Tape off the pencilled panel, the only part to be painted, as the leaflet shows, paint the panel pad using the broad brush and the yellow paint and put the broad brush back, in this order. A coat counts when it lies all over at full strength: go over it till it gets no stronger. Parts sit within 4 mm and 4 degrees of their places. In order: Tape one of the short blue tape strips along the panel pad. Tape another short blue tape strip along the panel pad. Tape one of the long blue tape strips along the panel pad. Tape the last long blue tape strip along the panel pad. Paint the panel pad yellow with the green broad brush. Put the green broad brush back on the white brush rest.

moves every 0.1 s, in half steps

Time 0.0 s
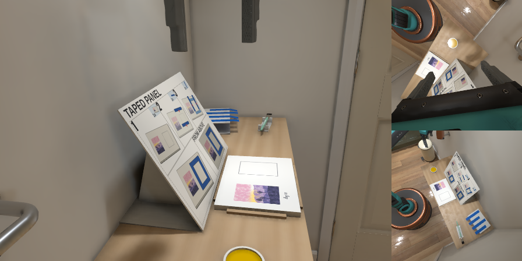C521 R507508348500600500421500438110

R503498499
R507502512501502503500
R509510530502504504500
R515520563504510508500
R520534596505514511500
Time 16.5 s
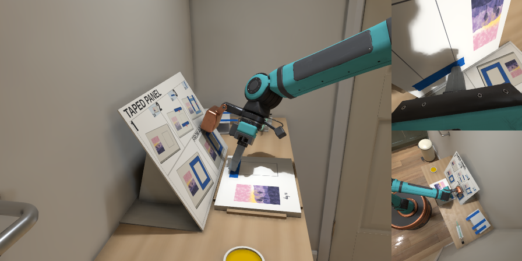C521 R519597423458585468480457412000

R491492460
R497488491
R506486526
R514494548
R513506555
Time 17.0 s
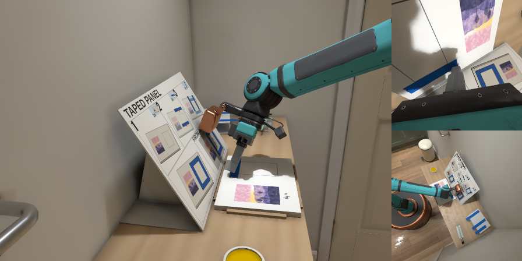C521 R518596422457584467480456412000

R515514553
R514510558
R517502564
R517502574
R517502574
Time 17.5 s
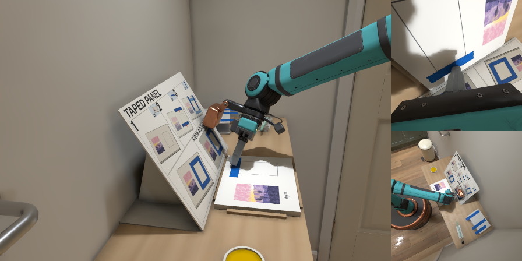C521 R521597434457584467480455413000

R517502567
R513502552
hold
hold
hold
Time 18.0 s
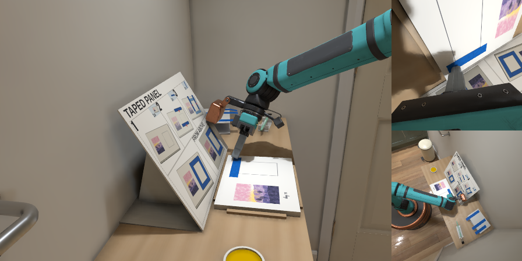C521 R523597444457584466480455413000

hold
R502482504
R502462508504502498500
R502436526505510496500
R504424548508522491500
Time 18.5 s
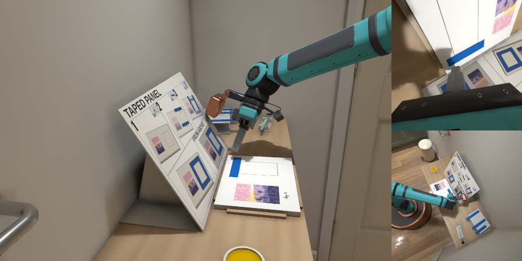C521 R524591447458585469477457413000

R507434587512538486500
R508452621516552480529
R511470645519562479500
R510478656522566481540
R512480660525568485540
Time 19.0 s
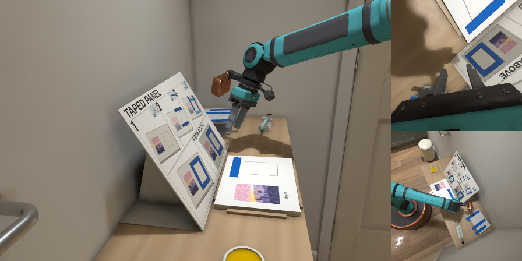C521 R525583473462592495440471425056

R511482659525570488540
R512480660527570492540
R512480660528570497525
R511478662531570501500
R511478662532570507500
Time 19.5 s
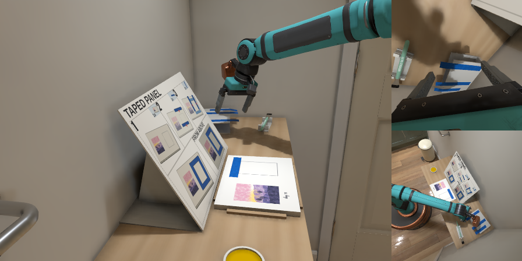C521 R528579506472592528410485460110

R511476659534568511500
R512478658533566515500
R512478650534560518500
R510484639531556519500
R507502611528544516500
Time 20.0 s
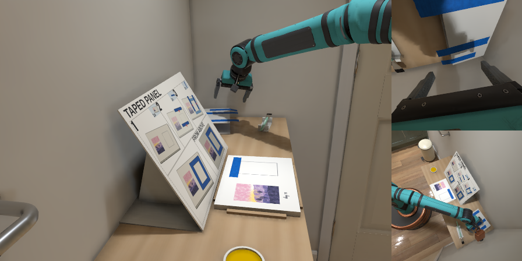C521 R530575538482580558402479499110

R503520582521532512500
R501538549514520507500
R499542526
R499532509
hold
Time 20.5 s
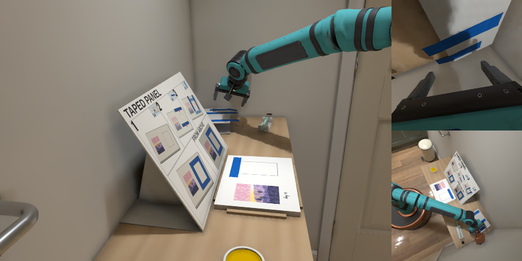C521 R530582547486574566404474509110

hold
hold
hold
R494516498
R488536499
R483548500
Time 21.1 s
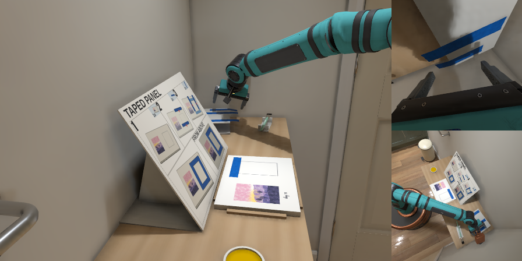C521 R529586547486574566404474509110

R480544501
R484526499
R487508498
R494484498
R497468498
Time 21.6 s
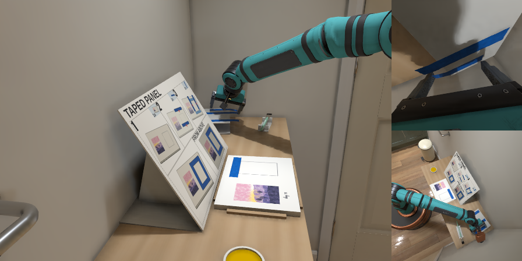C521 R526590547486574566404474509110

R497456498
R496452499
R496462499501500498500
R498476499501500496478
R498488499499500494500
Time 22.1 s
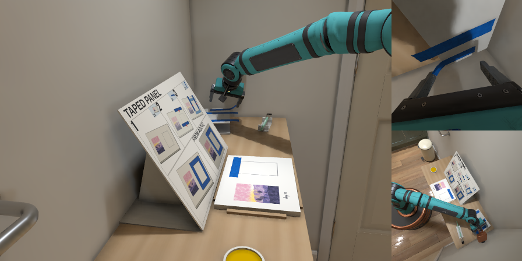C521 R525583547487574566403476508096

R501492498500500493460
R511498498500500493500
R522502496500500493476
R529504496500500493500
R534504496500500493476
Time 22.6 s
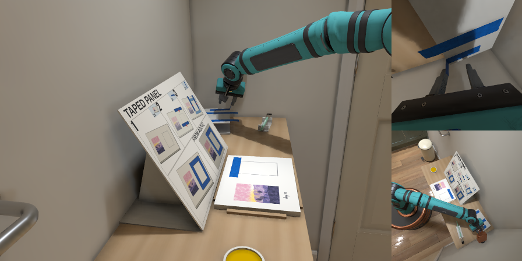C521 R528583547491575566402481509034

R531504497500500493500
R531504497499500494500
R522502496
R514500497499502497500
hold
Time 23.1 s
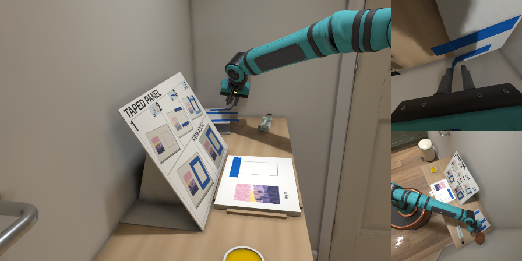C521 R533584547494575565402484509022

R501496498500500500478
R501496498500500500500
R501496498
hold
hold
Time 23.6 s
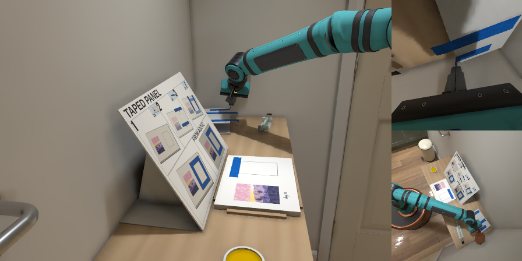C521 R533584547494575565402484509000

hold
R498496499
R488484499501500503500
R476472500500500507500
R460456502501500513500
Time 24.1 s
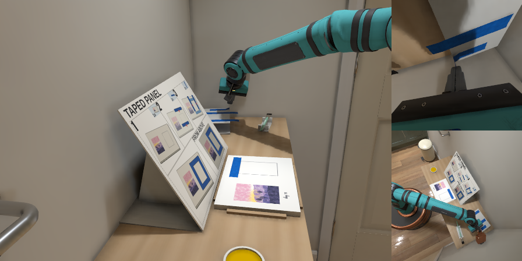C521 R530582547492575565402482509000

R450448502502500518500
R442440504503500524500
R437440503504500527500
R442440504504500527500
R447444503503500524500
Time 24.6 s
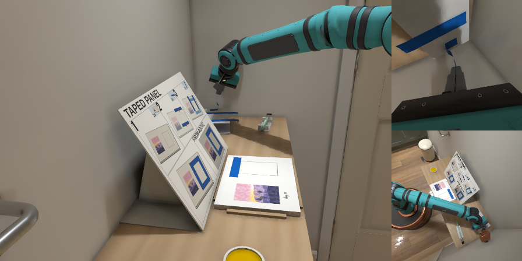C521 R519572548481572566406468508000

R459446504503500521500
R467448502502500518500
R477450502501500513500
R486452500502500508500
R493466500
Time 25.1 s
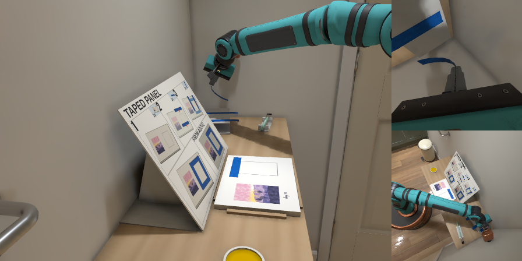C521 R512560549473569567410456508000

hold
hold
hold
R501498491500498500500
R504498483498496499500
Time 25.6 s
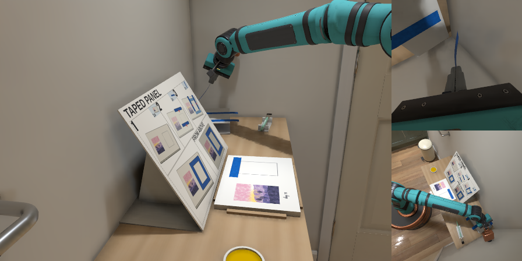C521 R512559548472569567410456508000

R509498465497492498500
R514498447496486495500
R521500420494478494500
R526498397493472493500
R532500374491466492500
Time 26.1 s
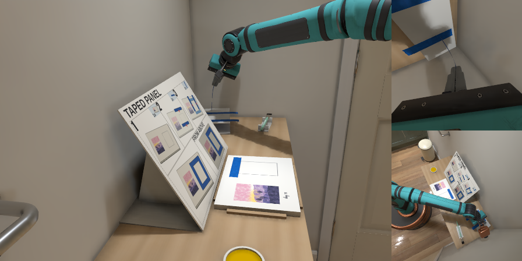C521 R515560534466572561409460497000

R536500358490462490500
R537500346488458489500
R538500340488456489500
R540502337488454492500
R542502335490452493500
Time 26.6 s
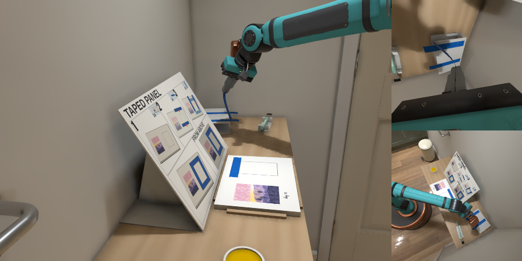C521 R523561502456579543411465472000

R542502335491452496500
R540502337492452497500
R540504337493452500500
R543504336493452503500
R542504335495452504500
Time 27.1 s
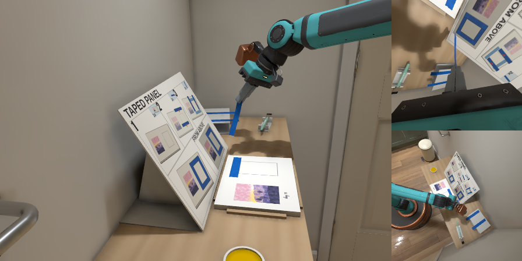C521 R531562469445580523425464445000

R542506335496452507500
R540508337497454508500
R541510339496454509500
R542510342498454511500
R540510344498456513500
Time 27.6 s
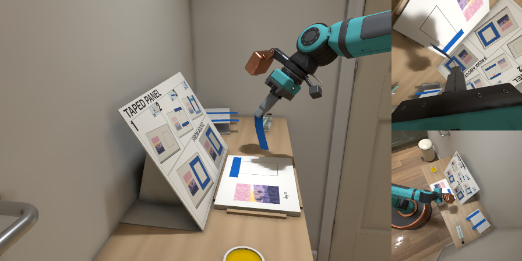C521 R539564435436577502449460424000

R539512350500458514500
R536514360500460514500
R534518378501464513500
R530520399499470512500
R523520424499478509500
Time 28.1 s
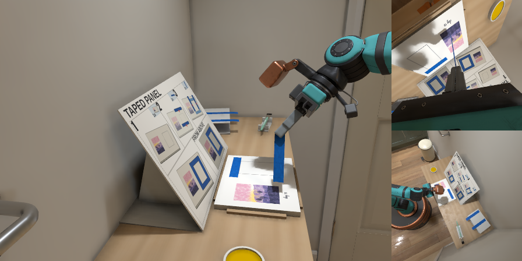C521 R546568409430570486474457414000

R518518449500484507500
R515514486499490504500
R515512517
R515510546
R516512562
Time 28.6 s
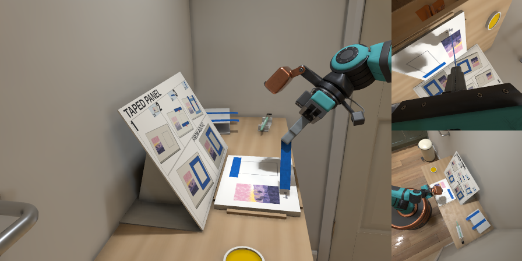C521 R549571409429569482480456413000

R517514567
R517514567
R515520563
R516526559
R514532551
